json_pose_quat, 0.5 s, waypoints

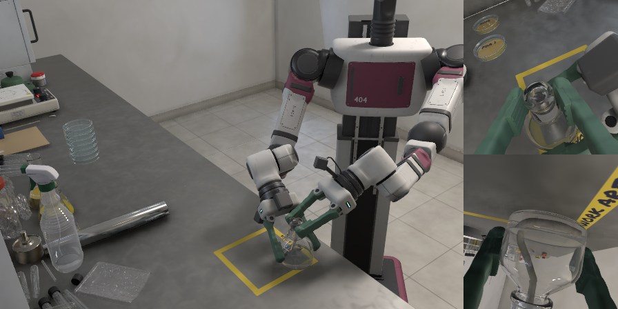R 626 -197 933, 68 45 -58, -55 83 -1, 71. L 621 -196 996, 47 -75 -47, -85 -53 -1, 28. Camera 1416 -150 1597, -86 -19 -47, -19 98 -6
{"right": {"position": [0.626, -0.197, 0.933], "rotation": [0.441, -0.259, 0.849, 0.131], "gripper": 0.071}, "left": {"position": [0.621, -0.196, 0.996], "rotation": [0.247, 0.749, -0.417, 0.451], "gripper": 0.028}}

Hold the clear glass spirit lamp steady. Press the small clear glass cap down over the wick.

{"right": {"position": [0.627, -0.198, 0.930], "rotation": [0.443, -0.255, 0.849, 0.135], "gripper": 0.060}, "left": {"position": [0.621, -0.197, 0.993], "rotation": [0.248, 0.752, -0.421, 0.441], "gripper": 0.045}}
